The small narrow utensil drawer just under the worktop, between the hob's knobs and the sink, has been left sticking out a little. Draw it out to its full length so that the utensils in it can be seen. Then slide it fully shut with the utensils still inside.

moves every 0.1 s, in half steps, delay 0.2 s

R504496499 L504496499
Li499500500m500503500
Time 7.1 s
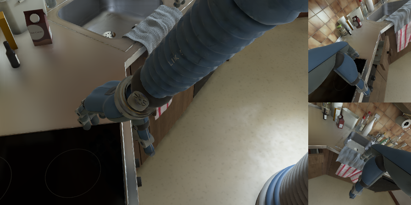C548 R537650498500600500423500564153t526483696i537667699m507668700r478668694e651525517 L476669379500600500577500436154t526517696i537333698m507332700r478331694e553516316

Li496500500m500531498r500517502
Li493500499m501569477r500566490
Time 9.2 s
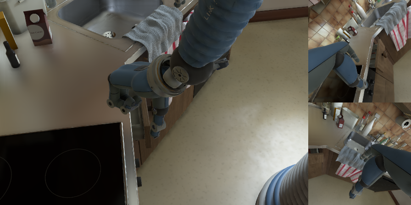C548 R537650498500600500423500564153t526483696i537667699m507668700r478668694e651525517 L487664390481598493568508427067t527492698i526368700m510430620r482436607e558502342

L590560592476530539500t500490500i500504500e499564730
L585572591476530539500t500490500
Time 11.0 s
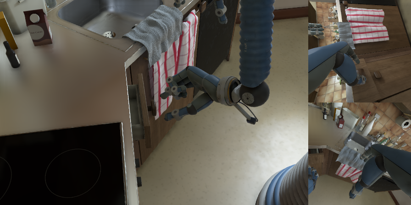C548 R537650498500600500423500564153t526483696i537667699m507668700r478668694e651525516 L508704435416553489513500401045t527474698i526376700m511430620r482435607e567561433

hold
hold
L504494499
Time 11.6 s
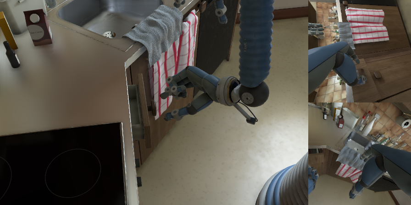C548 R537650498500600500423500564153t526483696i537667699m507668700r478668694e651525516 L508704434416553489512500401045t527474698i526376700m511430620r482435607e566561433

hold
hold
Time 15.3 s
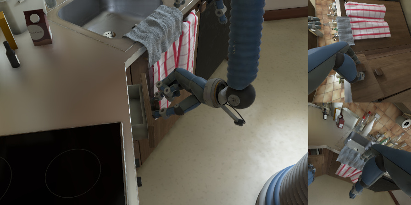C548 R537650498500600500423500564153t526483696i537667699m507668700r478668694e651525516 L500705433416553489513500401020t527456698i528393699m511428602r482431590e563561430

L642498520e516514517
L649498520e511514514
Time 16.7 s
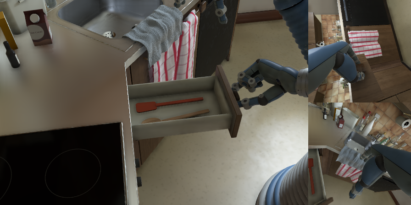C548 R537650498500600500423500564153t526483696i537667699m507668700r478668694e650525516 L570705443416552489514500401020t526456698i528393699m511428602r482431590e575579441

L548498505
L534498504
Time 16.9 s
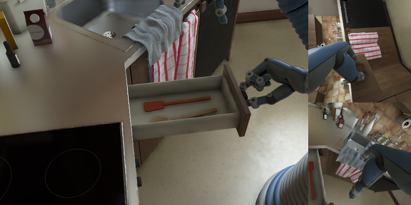C548 R537650498500600500423500564153t526483696i537667699m507668700r478668694e650525516 L576705444416552489513500401020t526456698i528393699m511428602r482431590e578582443

hold
hold
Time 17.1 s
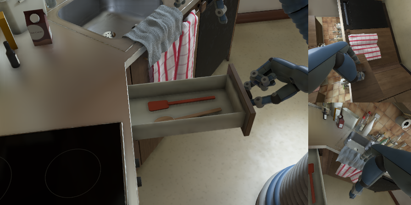C548 R537650498500600500423500564153t526483696i537667699m507668700r478668694e650525516 L580705444416552489513500401020t526456698i528393699m511428602r482431590e580584444

L515498501
hold
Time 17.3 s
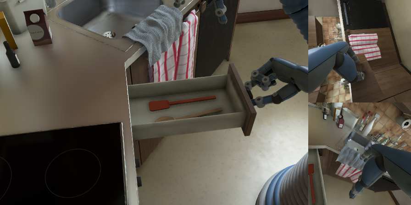C548 R537650498500600500423500564153t526483696i537667699m507668700r478668694e650525516 L580705444415552489514500401020t526456698i528393699m511428602r482431590e580585444

hold
L504498499
L491498498
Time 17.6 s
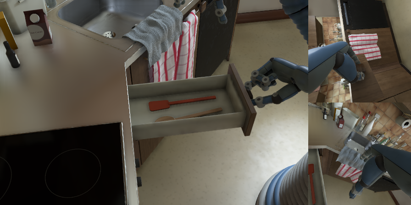C548 R537650498500600500423500564153t526483696i537667699m507668700r478668694e650525516 L580705444415552489514501401020t526456698i528393699m511428602r482431590e580585444

L466498496
L436498490
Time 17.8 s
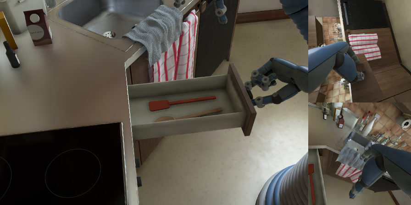C548 R537650498500600500423500564153t526483696i537667699m507668700r478668694e650525516 L580705444416552489513501401020t526456697i528393699m511428602r482431590e580585444

L396498486
L368498482e436442454
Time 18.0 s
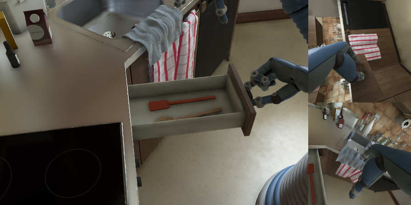C548 R538650498500600500423500564153t526483696i537667699m507668700r478668694e651525516 L579705444416553489513500401020t526456697i528393699m511428602r482431590e580584444

L351498480
L345496479
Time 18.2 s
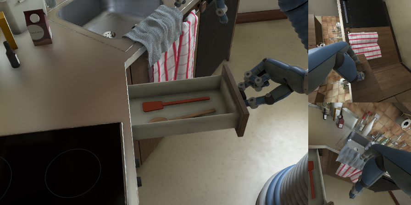C548 R538650498500600500423500564153t526483696i537667699m507668700r478668694e651525516 L571705443416552489513500401020t527456698i528393699m511428602r482431590e577581443

L343496480
L345496479
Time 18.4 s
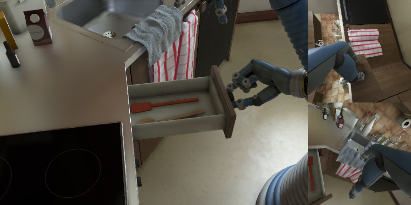C548 R537650498500600500423500564153t526483696i537667699m507668700r478668694e650525516 L560705442416553489513500401020t526456698i528393699m511428602r482431590e572577439

L345496479e443448440
L345496479e444450439
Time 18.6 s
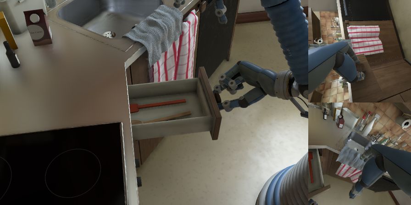C548 R537650498500600500423500564153t526483696i537667699m507668700r478668694e650525516 L549705440416553489513500401020t526456698i528393699m511428602r482431590e568572435

L343496478e446458437
L343496478e451462440
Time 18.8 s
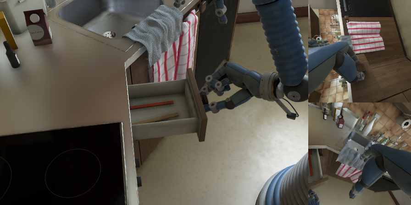C548 R537650498500600500423500564153t526483696i537667699m507668700r478668694e650525516 L538705438416553489513500401020t526456698i528393699m511428602r482431590e564568431

L343496478e456470443
L343496480e458474444
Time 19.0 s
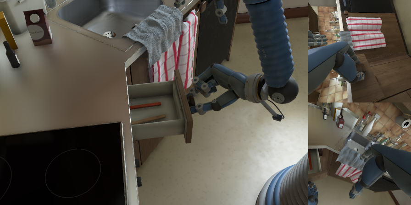C548 R537650498500600500423500564153t526483696i537667699m507668700r478668694e650525516 L526705437416553489513500401020t526456698i528393699m511428602r482431590e560565427

L345494479e460480444
L349494480e460486444
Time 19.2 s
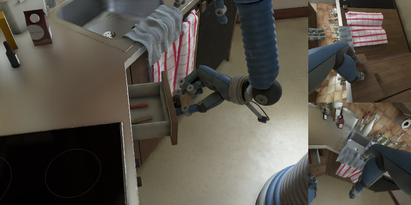C548 R537650498500600500423500564153t526483696i537667699m507668700r478668694e650525516 L514705435416553489513500401020t526456698i528393699m511428602r482431590e556562423

L360494482
L375494482
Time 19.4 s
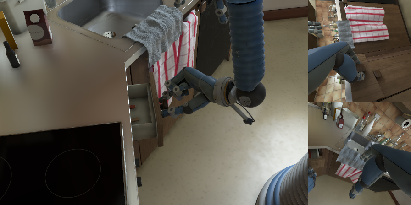C548 R537650498500600500423500564153t526483696i537667699m507668700r478668694e650525516 L503705434416553489513500401020t526457698i528393699m511428602r482431590e554560419

L398494487
L422494490
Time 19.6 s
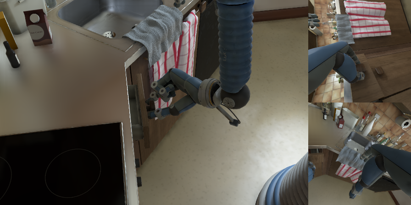C548 R537650498500600500423500564153t526483696i537667699m507668700r478668694e650525516 L492705432416553488514500401020t527456698i528393699m511428602r482431590e551559415

L445494493
L462494495t502479495i503520495
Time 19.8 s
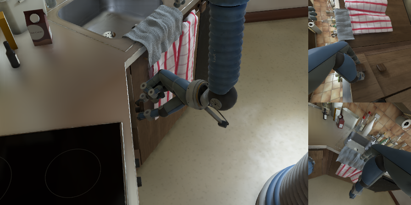C548 R537650498500600500423500564153t526483696i537667699m507668700r478668694e651525516 L484705431416553489513500401020t527456698i528393699m511428602r482431590e549558412

L477496497t501493499i501507499
L487496499t500501500i500499500
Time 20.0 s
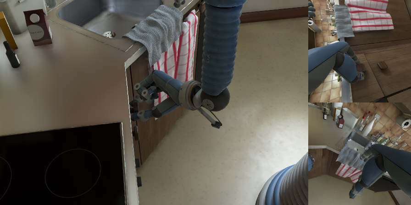C548 R537650498500600500423500564153t526483696i537667699m507668700r478668694e651525516 L479705431416553489513500401020t527456698i528393699m511428602r482431590e548558410

Lt500502500i500498500
Lt499503500i499497500
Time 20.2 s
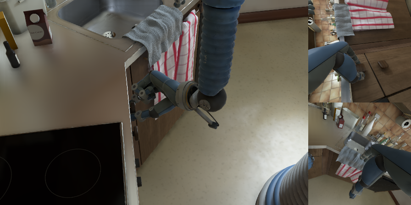C548 R537650498500600500423500564153t526483696i537667699m507668700r478668694e651525516 L478705431416553489513500401021t527457698i528393700m511428602r482431590e547558409

Lt499504500i499496500
Lt498514500i499488500m500502508r500503507
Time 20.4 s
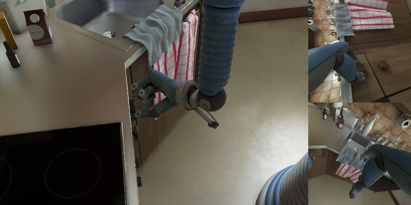C548 R537650498500600500423500564153t526483696i537667699m507668700r478668694e651525516 L478705431416553489513500401023t528458698i528391700m511428602r482431590e547558409

Lt498526500i499476500m500503511r500502508
L495496497t498532499i499471499m500502512r500501510
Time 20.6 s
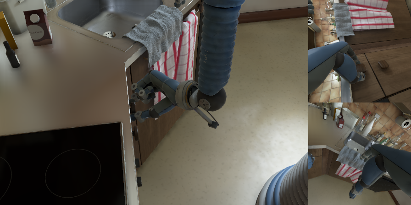C548 R537650498500600500423500564153t526483696i537667699m507668700r478668694e651525516 L478705431416553489513500401025t528460697i527390699m511428602r482431590e547558409

Lt497528499i499474499m499500509r500501509
Lt497519499i499483499m499499507r500502508
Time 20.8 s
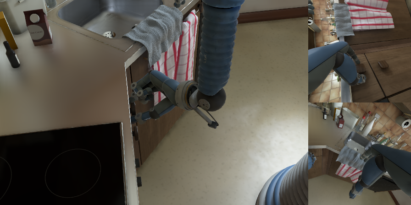C548 R537650498500600500423500564153t526483696i537667699m507668700r478668694e651525516 L478705431416553489513500401045t528474698i527376700m511431611r482434596e547558409

Lt497506500i499497500r500502506
L504494499t498488501i500514501m500499500r500500501
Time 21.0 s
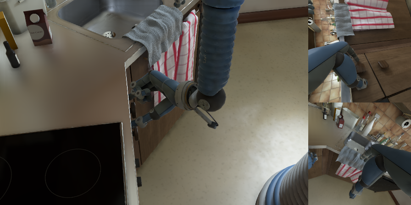C548 R537650498500600500423500564153t526483696i537667699m507668700r478668694e650525516 L477705431416553489513500401070t528491697i527359699m511431616r482434602e547558409

L512494499t499474500i501527500m501500495r500499496
L529494501t500464498i503535498r500500495
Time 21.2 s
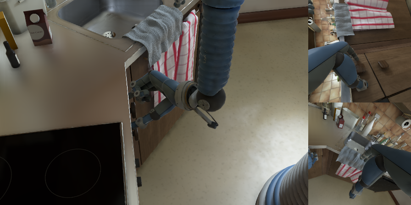C548 R537650498500600500423500564153t526483696i537667699m507668700r478668694e650525516 L477705431416553489513500401075t528494697i526357699m510430619r482436606e547558409

L548494505t500470497i502526497m500500495r500500495
L574490509t499512501i499485501m500500505r500501504
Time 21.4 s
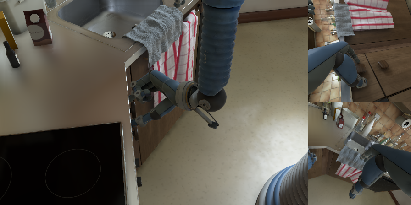C548 R537650498500600500423500564153t526483696i537667699m507668700r478668694e650525516 L478705431416553489513500401048t527477698i527376699m511430616r482435603e547558409

L591484511i498475502m500500504
L604478512t499523502i498477502e524492531
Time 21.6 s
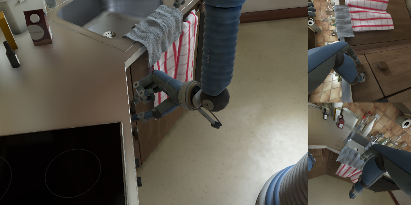C548 R537650498500600500423500564153t526483696i537667699m507668700r478668694e651525516 L481705431416553489513500401022t528459696i529392697m511430613r482435601e548558410

L608474513t500508500i499494500m500500502e526490533
L599474511t500502500e523488527
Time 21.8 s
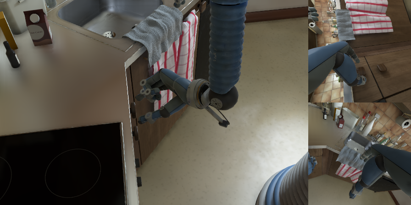C548 R537650498500600500423500564153t526483696i537667699m507668700r478668694e651524516 L488704432416553489513501401053t526479698i527369700m511430618r482436606e549557412

L585474511
L563478508
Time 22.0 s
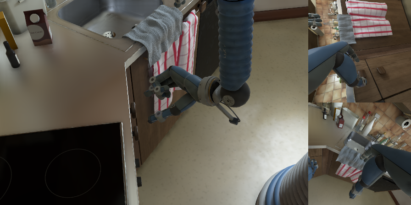C548 R537650498500600500423500564153t526483696i537667699m507668700r478668694e651525516 L496702433416553489513501401059t526484698i526366700m511430619r482436606e551556414

L545482506
hold
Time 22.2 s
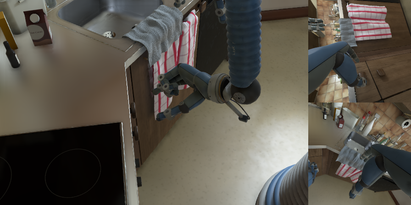C548 R537650498500600500423500564153t526483696i537667699m507668700r478668694e651525516 L502700434416553489513500401059t526484698i526367700m511430619r482436606e553555416

hold
hold
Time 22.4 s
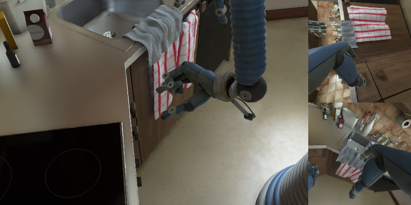C548 R537650498500600500423500564153t526483696i537667699m507668700r478668694e651525516 L506699434416553489513500401059t526484698i526367700m511430619r482436606e554554418

hold
hold
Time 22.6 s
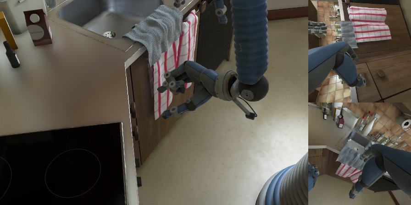C548 R537650498500600500423500564153t526483696i537667699m507668700r478668694e651525516 L506699434416553489513500401059t526484698i526367700m511430619r482436606e555554418

L504496499
hold
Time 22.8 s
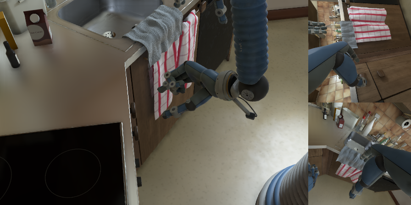C548 R537650498500600500423500564153t526483696i537667699m507668700r478668694e651525516 L506699434416553489513500401059t526484698i526367700m511430619r482436606e555554418

hold
hold
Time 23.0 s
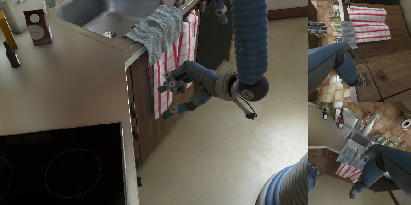C548 R537650498500600500423500564153t526483696i537667699m507668700r478668694e651525516 L506699434416553489513500401059t526484698i526367700m511430619r482436606e555554418

hold
hold
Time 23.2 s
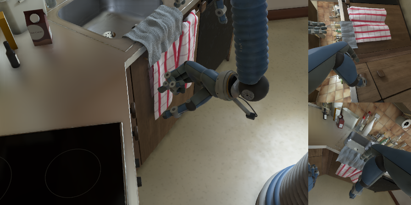C548 R537650498500600500423500564153t526483696i537667699m507668700r478668694e651525516 L506699434416553489513500401059t526484698i526367700m511430619r482436606e555554418

done
